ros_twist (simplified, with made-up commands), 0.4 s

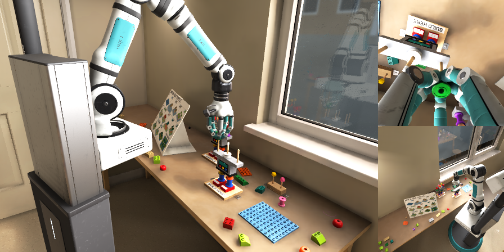R 447 -190 225, 0 1 -100, 78 63 1, 11, tips 0 -11 146, 11 -4 146, 8 11 146, -10 12 146, -13 -5 146. Base. Camera -355 -721 619, 71 61 -35, 66 -75 1

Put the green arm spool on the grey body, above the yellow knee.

twist: {linear: {x: 0.001, y: 0.002, z: -0.016}, angular: {x: 0.00, y: 0.00, z: 0.00}}
gripper: {position: 0.000}
thumb: {thumb_x: 0.000, thumb_y: 0.000, thumb_z: 0.000}
index: {index_x: 0.000, index_y: 0.000, index_z: 0.000}
middle: {middle_x: 0.000, middle_y: 0.000, middle_z: 0.000}
ring: {ring_x: 0.002, ring_y: -0.002, ring_z: -0.003}
little: {little_x: 0.000, little_y: 0.000, little_z: 0.000}
cmd_vel: {linear: {x: 0.000, y: 0.000}, angular: {z: 0.000}}
